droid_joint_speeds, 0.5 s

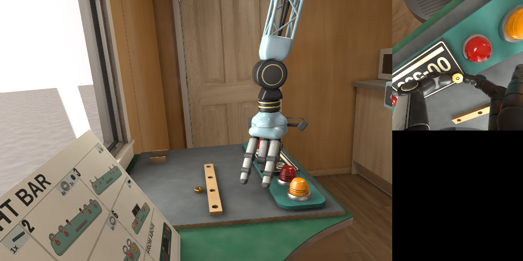R joints -7 34 2 131 -3 15 -59, 530 67 44, 0 0 -100, 34 94 0, 20, tips 0 -23 158, 30 124 157, 0 20 160, -30 124 158. Torso joints 591. Base. Camera 550 847 381, 24 -94 -26, -97 -22 -9

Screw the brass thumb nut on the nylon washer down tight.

[-0.17, 0.01, -0.19, 0.00, 0.40, 0.00, 0.62, 0.99, 0.000, 0.021, -0.010, 0.000, -0.023, 0.017, 0.000, -0.029, -0.017, 0.000, -0.023, 0.015, 0.000, 0.000, 0.000, 0.000]
